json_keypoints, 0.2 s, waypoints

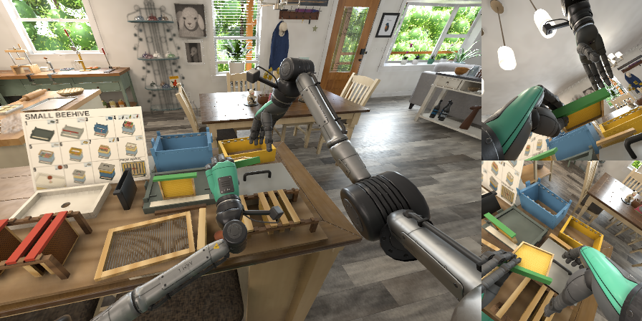R 602 -144 1157, -32 16 -93, 94 20 -29, 96, tips 15 -11 123, 21 105 124, 4 100 126, -13 100 123, -28 94 107. L 565 -35 1109, 93 3 -37, -36 -10 -93, 0, tips 16 -40 123, 21 -54 125, 5 -54 125, -12 -54 120, -28 -53 110. Base. Head -8 32. Camera 102 -12 1438, 82 -12 -55, -14 -99 0
{"right": {"points": [640.0, -162.8, 1269.5, 547.3, -155.7, 1174.0, 655.9, -131.9, 1140.8], "thumb": [14.7, -11.3, 123.2], "index": [20.9, 105.0, 124.4], "middle": [4.2, 99.9, 126.4], "ring": [-13.5, 99.8, 122.8], "little": [-28.0, 93.8, 106.9]}, "left": {"points": [453.4, -38.5, 1152.8, 561.2, -36.1, 1099.3, 568.5, -34.0, 1117.8], "thumb": [15.8, -40.1, 122.7], "index": [20.7, -54.3, 124.6], "middle": [4.6, -54.1, 124.7], "ring": [-12.2, -54.1, 120.1], "little": [-28.1, -52.8, 109.5]}, "base": [0.0, 0.0, 0.000], "head": [-0.139, 0.559]}

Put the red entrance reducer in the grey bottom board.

{"right": {"points": [639.9, -162.7, 1269.7, 548.5, -155.4, 1173.8, 654.5, -132.2, 1141.4], "thumb": [14.9, -4.9, 124.1], "index": [21.3, 96.4, 125.3], "middle": [4.1, 99.4, 125.1], "ring": [-12.2, 99.1, 121.6], "little": [-27.3, 93.2, 108.0]}, "left": {"points": [452.4, -32.4, 1154.7, 560.2, -30.0, 1101.2, 567.5, -27.9, 1119.7], "thumb": [17.8, -60.0, 114.3], "index": [19.9, -41.6, 119.2], "middle": [4.9, -45.5, 120.3], "ring": [-12.4, -54.3, 119.9], "little": [-27.9, -53.7, 109.5]}, "head": [-0.139, 0.561]}
